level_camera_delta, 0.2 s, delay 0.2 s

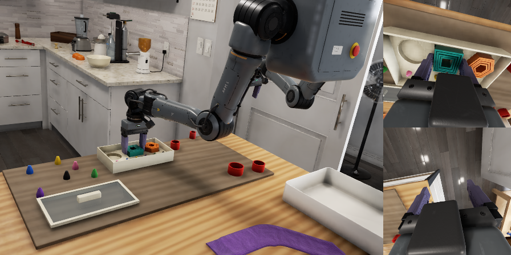R 349 424 1754, -9 98 19, 79 -5 61, 94. L -170 560 1235, 0 100 0, 80 1 60, 66. Base. Camera 608, 4 34 94, 99 -11 0

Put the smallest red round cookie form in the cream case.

R500500500 L509465509500505500500 B500500500
